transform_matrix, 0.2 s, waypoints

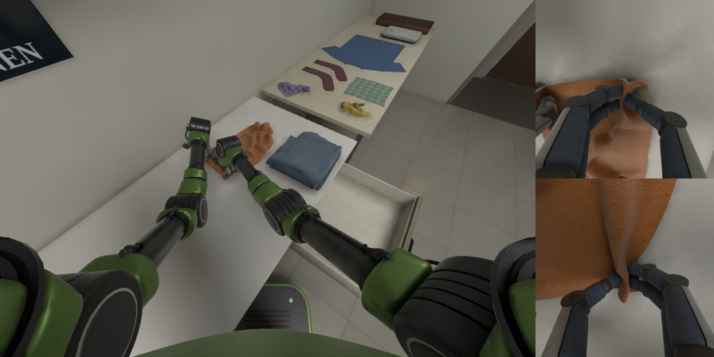R 657 202 816, 0 0 -100, -64 -76 0, 6, tips 0 -11 143, 12 12 144, -12 12 144. L 747 308 839, 0 0 -100, 80 60 0, 0, tips 0 7 141, 12 -9 144, -12 -10 145. Base. Head 0 55. Camera 106 2 1553, 57 0 -82, 0 -100 0
right matrix: 0.765 -0.644 0.002 0.657 -0.644 -0.765 0.001 0.202 0.001 -0.002 -1.000 0.816; gripper: 0.006; thumb: 0.000 -0.011 0.143; index: 0.012 0.012 0.144; middle: -0.012 0.012 0.144
left matrix: -0.596 0.803 -0.001 0.747 0.803 0.596 -0.003 0.308 -0.002 -0.002 -1.000 0.839; gripper: 0.000; thumb: 0.000 0.007 0.141; index: 0.012 -0.009 0.144; middle: -0.012 -0.010 0.145
base: 0.000 0.000 0.000
head: 0.001 0.958

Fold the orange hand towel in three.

right matrix: 0.765 -0.644 -0.002 0.656 -0.644 -0.765 -0.002 0.201 0.000 0.003 -1.000 0.811; gripper: 0.019; thumb: 0.000 -0.019 0.145; index: 0.012 0.019 0.146; middle: -0.012 0.019 0.146
left matrix: -0.595 0.804 0.000 0.748 0.804 0.595 -0.003 0.308 -0.002 -0.002 -1.000 0.838; thumb: 0.000 -0.013 0.129; index: 0.012 0.009 0.136; middle: -0.012 0.009 0.136
head: -0.002 0.958
